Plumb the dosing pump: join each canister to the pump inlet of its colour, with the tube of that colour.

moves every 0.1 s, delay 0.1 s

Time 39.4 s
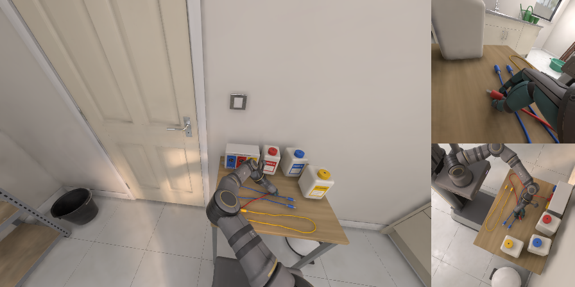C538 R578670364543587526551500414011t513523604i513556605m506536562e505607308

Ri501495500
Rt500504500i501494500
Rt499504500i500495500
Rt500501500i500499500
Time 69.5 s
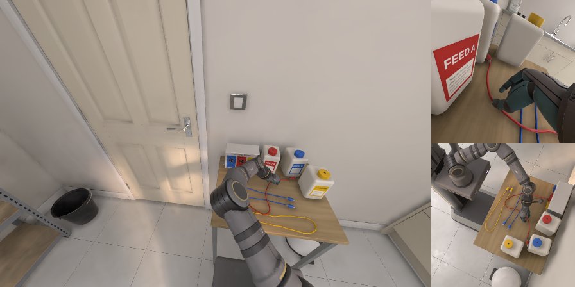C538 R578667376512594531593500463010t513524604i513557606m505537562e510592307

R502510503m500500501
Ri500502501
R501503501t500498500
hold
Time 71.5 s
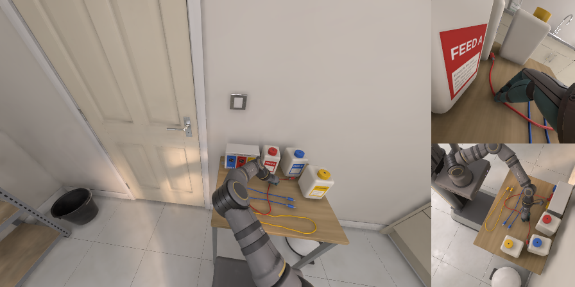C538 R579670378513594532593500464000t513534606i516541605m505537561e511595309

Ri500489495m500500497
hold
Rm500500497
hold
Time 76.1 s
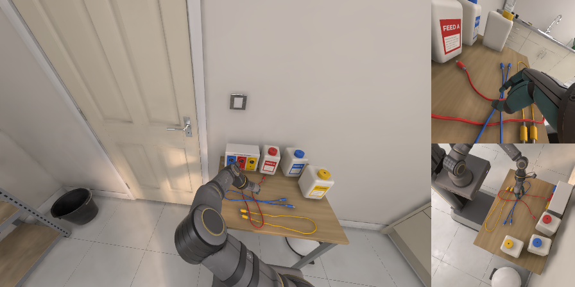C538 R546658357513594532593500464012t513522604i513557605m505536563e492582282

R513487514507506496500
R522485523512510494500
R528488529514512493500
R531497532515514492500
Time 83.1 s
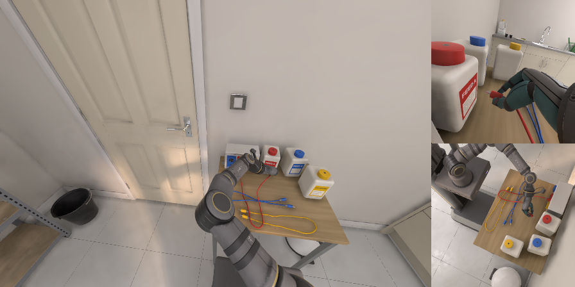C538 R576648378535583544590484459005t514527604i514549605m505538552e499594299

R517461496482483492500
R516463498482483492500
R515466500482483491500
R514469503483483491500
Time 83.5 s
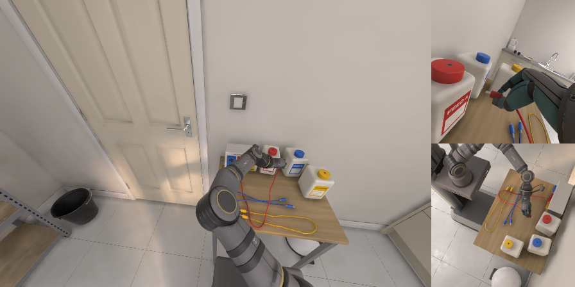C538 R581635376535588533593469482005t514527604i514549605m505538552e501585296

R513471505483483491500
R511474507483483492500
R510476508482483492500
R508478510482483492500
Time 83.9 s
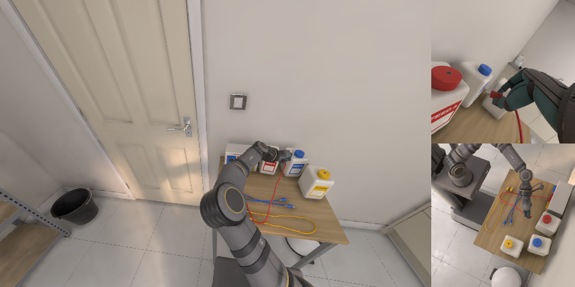C538 R585625377538590523591459507005t514527604i514549605m505538552e504579295

R508481511482483491500
R506483513483483491500
R505485514483483492500
R503487515483483492500
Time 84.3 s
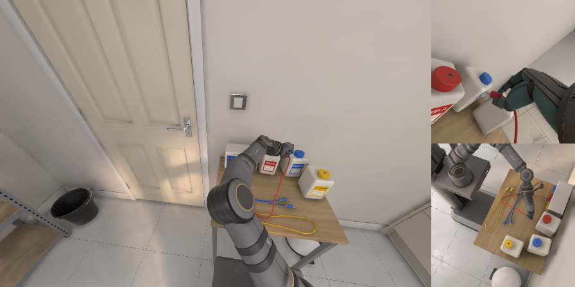C538 R587619380543589512583455532005t514527604i514549605m505538552e509575295

R502489515482483492500
R501491516482483492500
R500493517482483492500
R499495518483483492500
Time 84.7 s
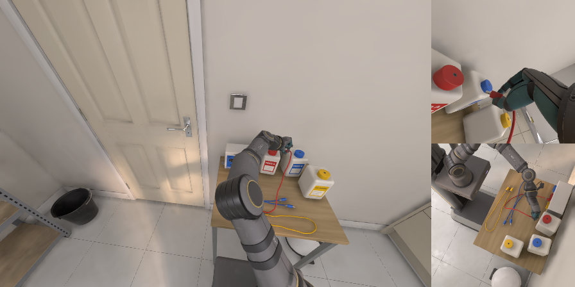C538 R588615384550587503571457556005t514527604i514549605m505538552e514573296

R497497518483483492500
R495498519483483492500
R494499519482483492500
R493501519482483492500
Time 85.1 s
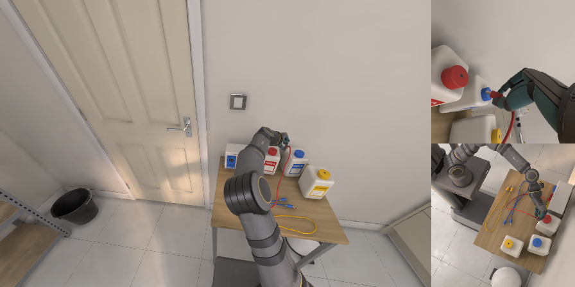C538 R587614390557582497555465576005t514527604i514549605m505538552e518572298

R491503518482482492500
R490505518482482492500
R488506518483483492500
R487507518483483492500
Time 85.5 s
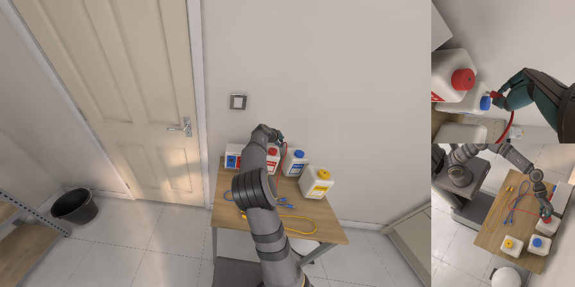C538 R585614396566575492536478591005t514527604i514549605m505538552e522572301

R487507516484484492500
R488507514486486493500
R491505510490490495500
R494503505494494498500
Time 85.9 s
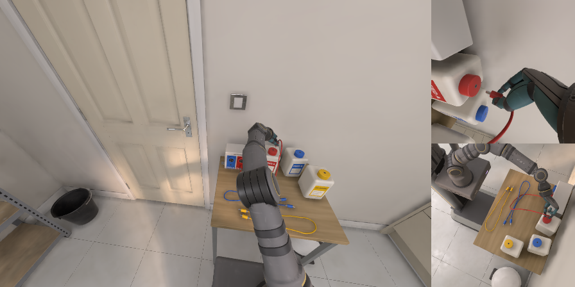C538 R581616401574567492518493598005t514527604i514549605m505538552e525574303

R498501502
hold
hold
hold
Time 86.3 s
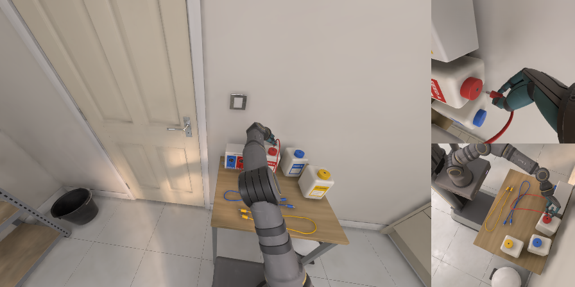C538 R579617403575565492512498599005t514527604i514549605m505538552e526575304

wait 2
R501504499499500497500t502511496i501490497
R500508499499500495500
R500511500498500494500
R500510500499500495500
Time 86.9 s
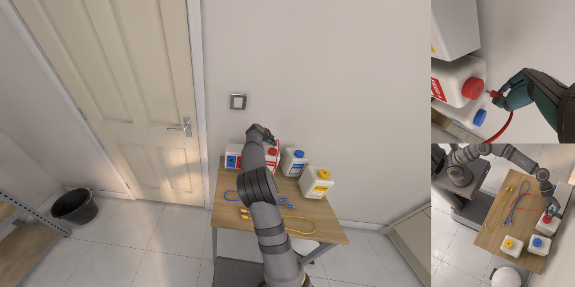C538 R579618403577563492512498599004t515528604i513550606m505538552e525575304

R501508500
R501507499500500498500
R501507500t499509498
R501507500
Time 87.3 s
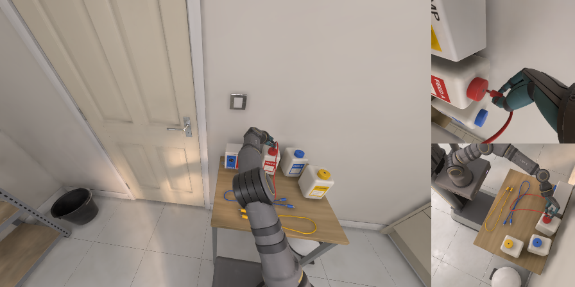C538 R579621403580560491512499599004t516528604i513550606m505538552e523577305

R501506500
R501505499
hold
Rt500512496i502486495
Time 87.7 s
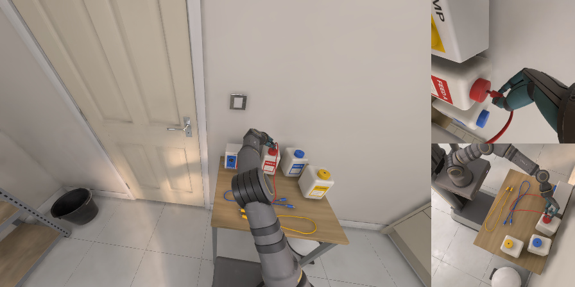C538 R579623403580560491512498599004t515527604i513550606m505538552e523578306

R501502500t501515495i503484494
Rt501517493i503482492
Rt501519493i504480491
Rt501521491i504477489
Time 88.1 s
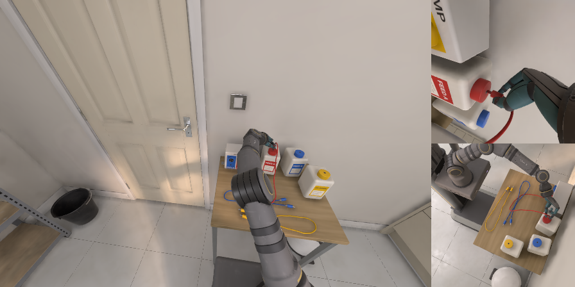C538 R579623403580560491512498599003t514528604i513549605m505538552e523578306

Rt502522491i505477489
R501502500
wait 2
R501499500
R501497500
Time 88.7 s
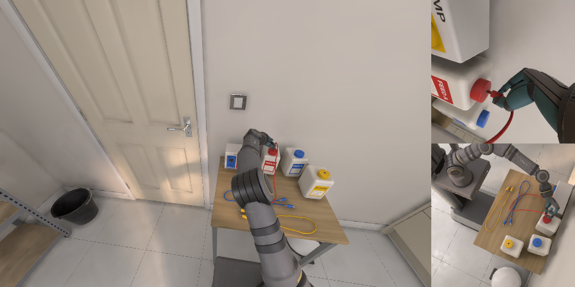C538 R579623403580560491512498599003t514528604i513549605m505538552e523578306

R502497499
Rt500519493i504480491
Rt499512496i503486495
Rt499509497i502489496
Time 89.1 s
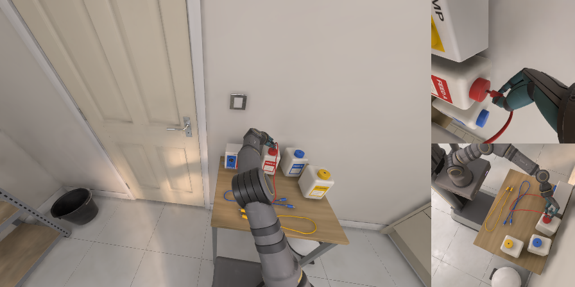C538 R579622402580560491512499599003t515528604i513549605m505538552e523578305

hold
hold
Rt499510497
hold
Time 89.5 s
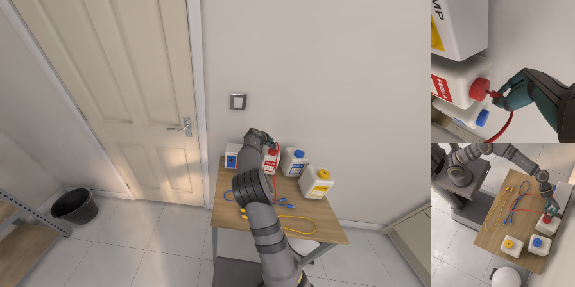C538 R580622402580560491512499599004t514527604i513549605m505538552e523578305

hold
R501501500
R501502500
R501503500
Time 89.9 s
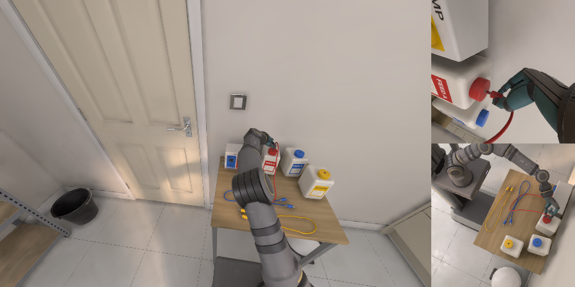C538 R579622402580560491512499599004t514527604i513549605m505538552e523578305

R501503499
hold
R501502499
Rt501513496i502487495
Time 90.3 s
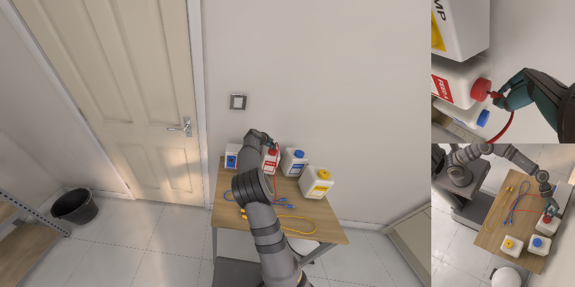C538 R580623402580560491512498599004t513527604i513549605m505538552e523578305

Rt502515495i503484494
Rt502517494i503482493
Rt502520492i504480491
Rt502522491i504478489
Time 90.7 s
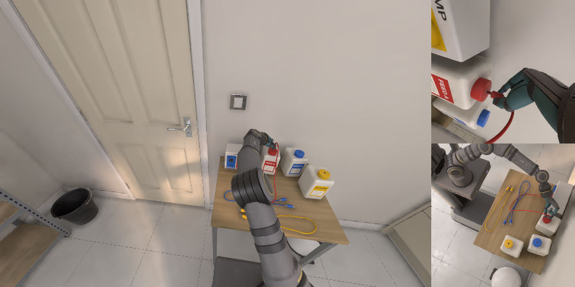C538 R580623402580560491512498599004t513527604i513549605m505538552e523578305

Rt503522491i505477489
hold
hold
R501499500
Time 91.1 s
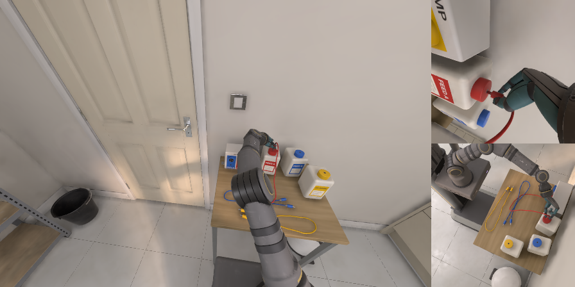C538 R580623402580560491512498599003t513528604i513549605m505538552e523578305

R501497500
R500497500
R499497500t502519493i504480491
Rt500512496i502487495
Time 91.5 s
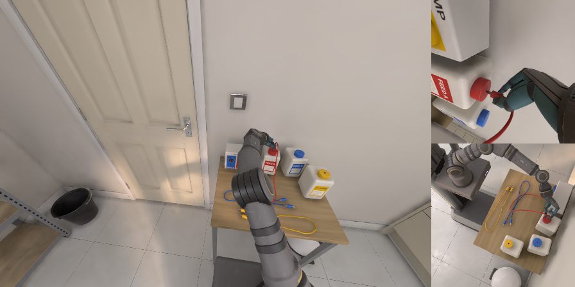C538 R580622402580560491512499599003t514528604i513549605m505538552e523578305

Rt500510497i502489496
R500501500
R501502500
R501503500
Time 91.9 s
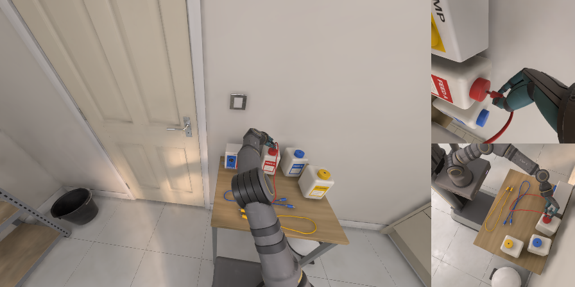C538 R579622402580560491512499599004t514527604i513549605m505538552e523577305

R501503500
hold
hold
hold
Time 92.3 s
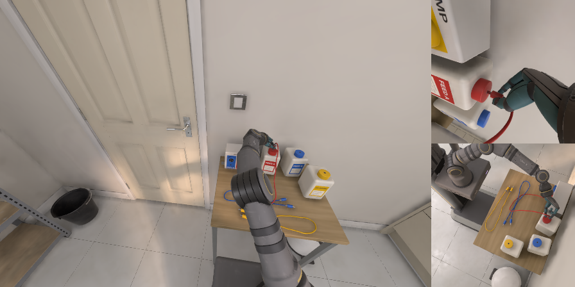C538 R579623402580560491512499599004t514527604i513549605m505538552e522578305

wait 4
R501501500
R501502500
R500503500
R500504500
R500505499t501513496i502487495
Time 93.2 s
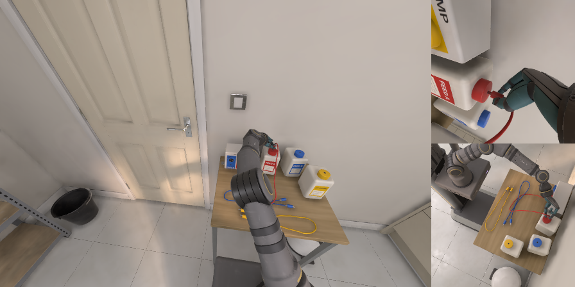C538 R579623402580560491512499599004t513527604i513549605m505538552e522578305

R500506499t502515495i503485494
R500507499t503518494i503482493
R500508500t504520492i504480491
R502508499t504521491i504478489
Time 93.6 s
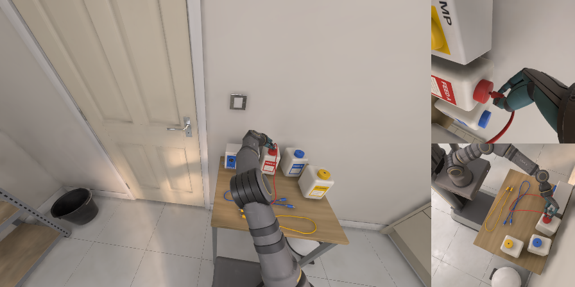C538 R579624402580559491512498599004t512527604i514549605m505538552e522578306

R504508499t505522491i505476489
hold
Ri505477489
R503504499
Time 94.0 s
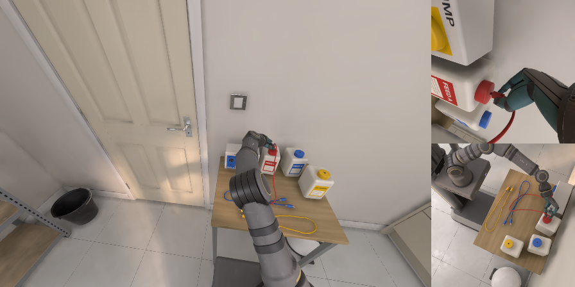C538 R579625402580559492512498599003t512528604i513550605m505538552e522579306

R502503500
R502502500
Rt503516494i503482492
R502502500t501506498i501494498
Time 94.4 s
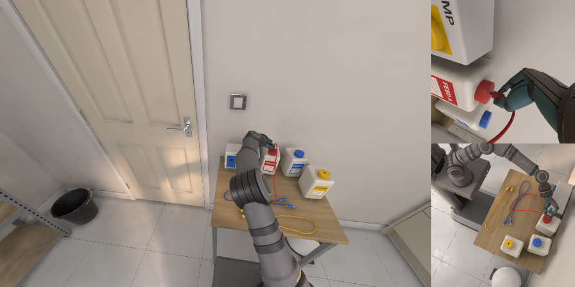C538 R579625402580559492512498599003t512528604i513549605m505538552e522579306

Rt499500500i500501500
Rt500499500i500501500
Rt500498500i500501500
R501500500t501498500i500502500
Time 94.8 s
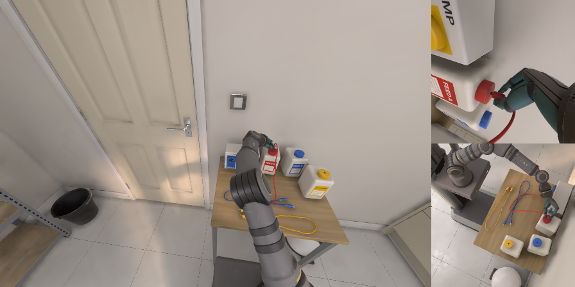C538 R579625402580560491512499599006t511527604i513552606m505538552e522579306

Rt501497500i500503500
hold
Rt500499500i499503500m500500502
Ri500502500m500499506
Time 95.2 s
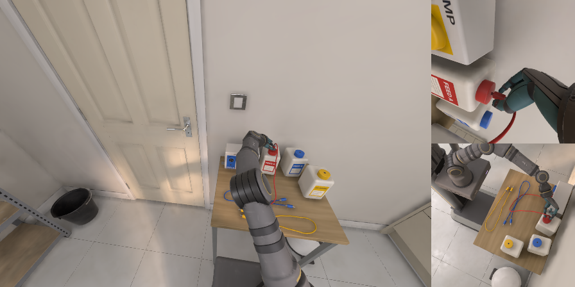C538 R579625402580560491512499599010t512524604i513554606m505538552e522579306

R501499500500500501500i500501500m500499504
R502497499501500508500m500499506
R503494499501500515500t500499501m500501503
R504492499502500522500m500501503
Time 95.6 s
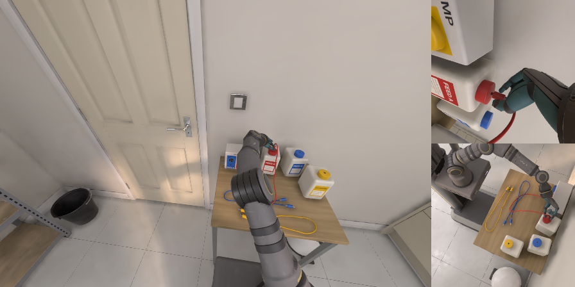C538 R579625402577563491512499599010t512524604i513556606m505537558e523578305

R505491500502500524500m500500502
R505490500503500525500m500500502
R505490500503500525500
R505490500503500525500m500500502
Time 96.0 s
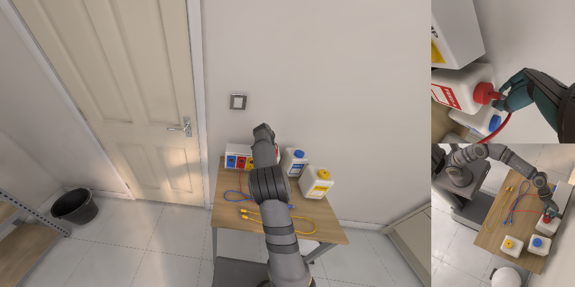C538 R579623402559581493513500599012t512523605i513556606m506537561e532572304

R505491500503500525500
R505492500503500525500
R505494499503500525500
R505495499503500526500
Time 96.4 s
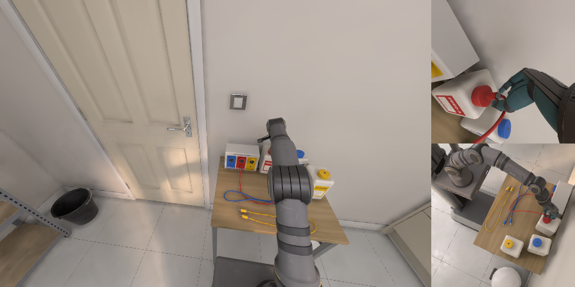C538 R580621402535594496513500599011t512523605i513556606m506537562e542569302

R505497499502500524500
R504498500502500518500
R502499500
hold
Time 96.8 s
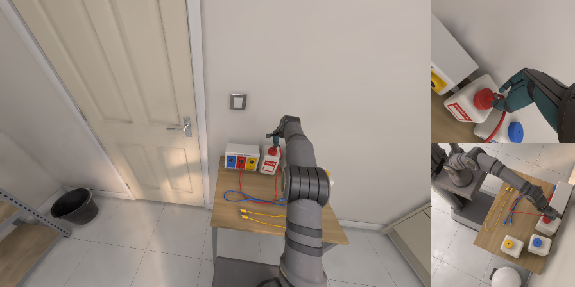C538 R580620402511599498513500599011t512523605i513556606m506537562e551570302

Rt501502499i500499499
Rt501508498i501493498
Rt500503500i500497500
Rt501507498i501493498m500500499
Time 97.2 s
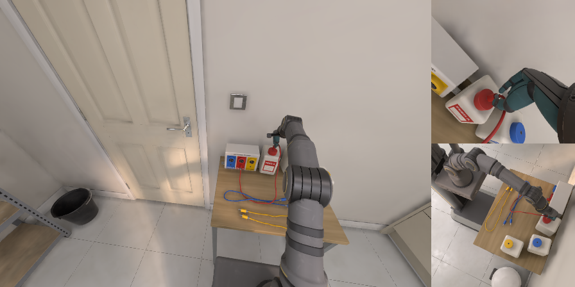C538 R580620402509600499513500599006t513526604i513553604m506537562e552570302

Rt501514495i502487495m500500497
Rt500498501i500502501m500499500
Rt499497501i499505502
Rt500503499i500498499m500500501
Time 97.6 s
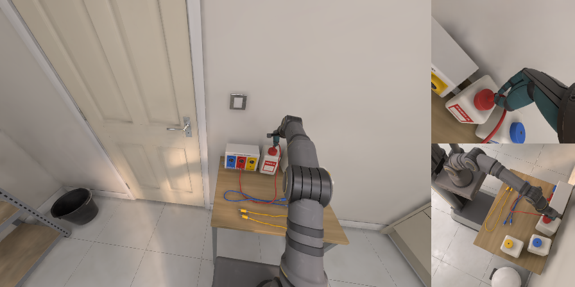C538 R580620402509600499513500599001t513530604i514549604m506537561e552570302

Rt499497501i499502501m500500501
Rt500497501
Ri499504501
hold
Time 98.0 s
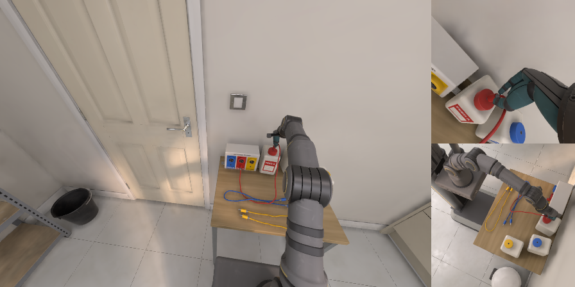C538 R580620402509600499513500599005t513527604i513552606m506536562e552570302

Rt500499500
Rt500505500i501496500
R501499500t500506500
hold
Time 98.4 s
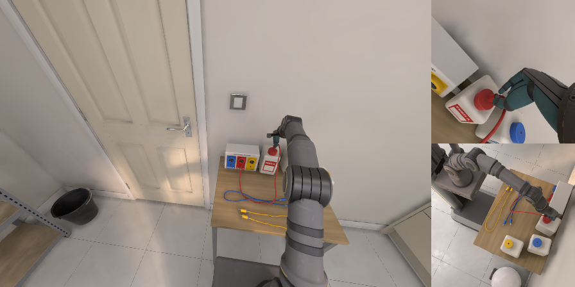C538 R580620402509600499513500599004t513527605i513552605m506536562e552570302

Rt500506500i500495500
R501500500t500501499i500498500
Rt500506498i500495498m500500499
Rt501511496i502490496m500500498
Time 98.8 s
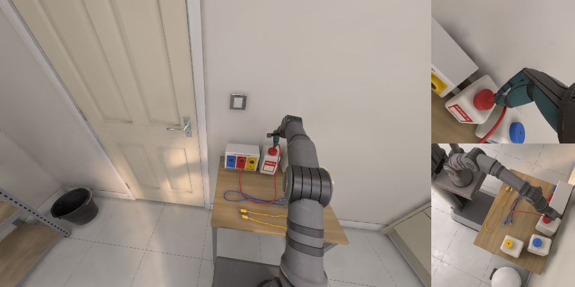C538 R580620402509600499513500599000t513531605i513549606m506536562e552570302

Rt501514496i502488496m500500497
hold
Rt501513496m500500497
Ri502488496m500500497
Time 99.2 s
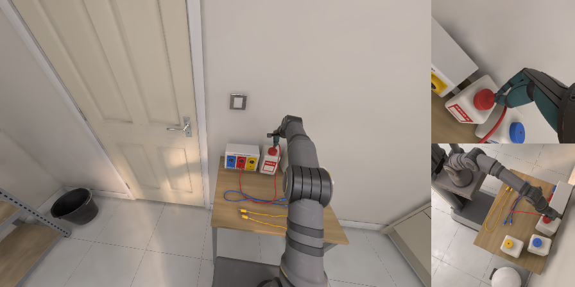C538 R581620402509600499513500599000t513532605i513548606m506536560e552570302

hold
hold
Rm500500497
R500501500t502517494i503484494
R500505500t502520491i503481491
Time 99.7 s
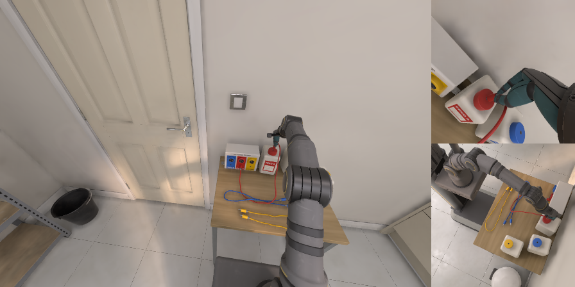C538 R581620402509600499513500599000t513532605i514548606m506537556e552570302

R499509500t501515494i501485494m500501498
R499511499t502517493i500483492
R500513499t503520491i502481491
R501515499t504523490i504479490
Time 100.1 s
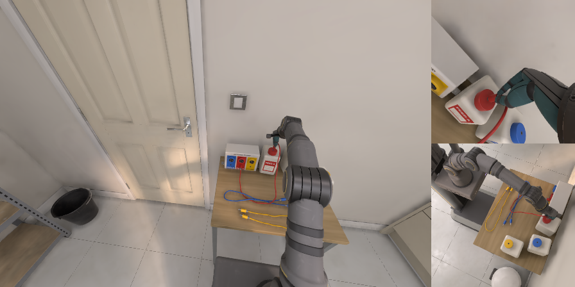C538 R580621402509600500513499599000t511533604i513547605m506537553e552570302

R501517500t505525489i505477489m500500499
R501519500i505476488
R501520500
R501516500
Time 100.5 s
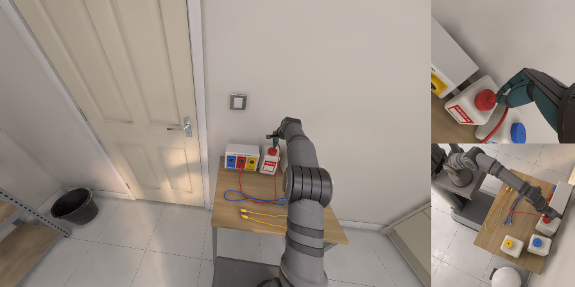C538 R580621403510600501513498599000t510534604i513548605m506538553e552569302

R501513500
R501511500
R501509500
hold
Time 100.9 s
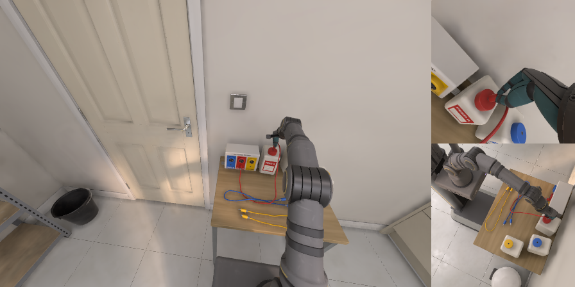C538 R580621403510600500513498599000t510534604i513548605m506538553e552569302

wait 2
R501507500
R501506500
R500508500
R500512500
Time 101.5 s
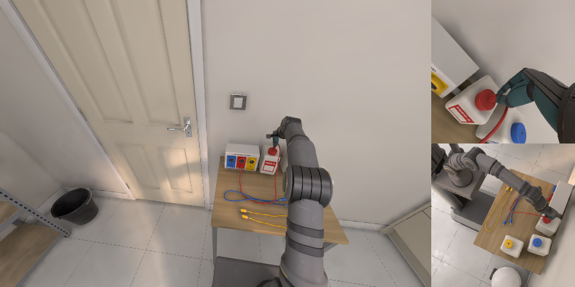C538 R580621402509600500513499599000t510534604i513548605m506538553e552570302

R499515500
R500518499
R502521499
R504522499
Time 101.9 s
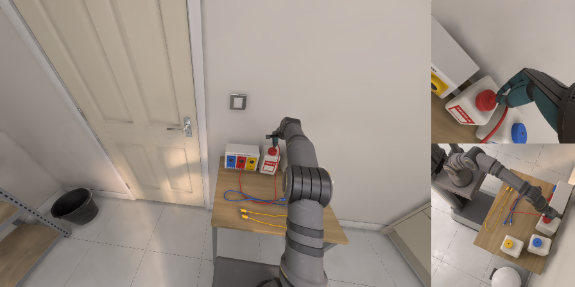C538 R580621403510600501513498599000t510534604i513548605m506538553e551569302

R505521499
hold
R504513500
R503508501
R503506501
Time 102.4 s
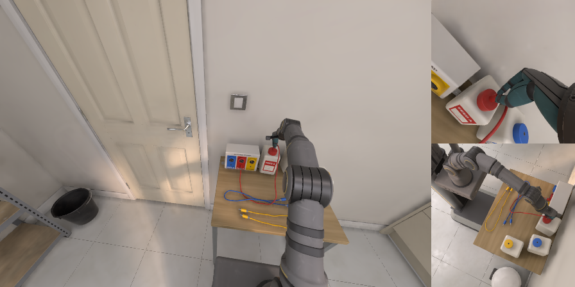C538 R580622403510600501513498599000t510534604i513548605m506538553e552569302

R503504500
R503504500
hold
hold
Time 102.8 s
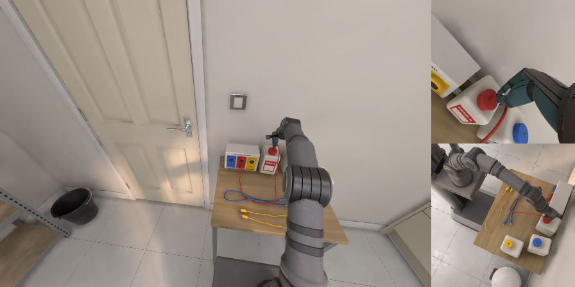C538 R580622402509600499513499599000t511533605i513547605m506538553e552570302

hold
R503501500
R502498500
Rt504517493i503484493m500500502
R502498500t502501498i500498498m500499506
Rt501490500i499508500
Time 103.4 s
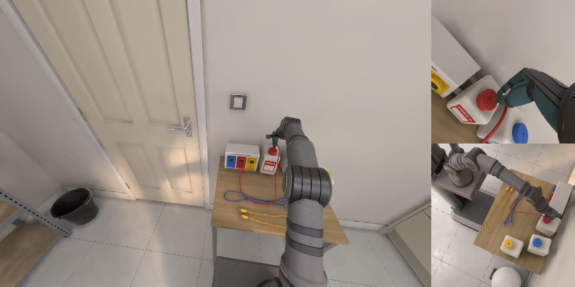C538 R580622402509600499513500599000t511533605i514547605m506537553e552570302

Rt502489500i499510500m499499507
Rt501489500i499510500
Rt501494500i500505500m500500504
Rt500498500i500501500
